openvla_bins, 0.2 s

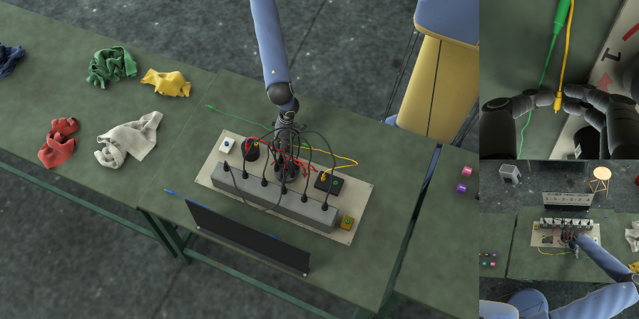R 168 -70 2018, -5 48 87, -22 85 -48, 14, tips 0 -19 159, 15 17 160, -15 18 160. Base. Camera 2623, -9 -47 -88

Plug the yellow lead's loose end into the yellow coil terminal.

127 128 128 122 127 129 17 128 132 128 128 125 129 128 125 128 128 128 128
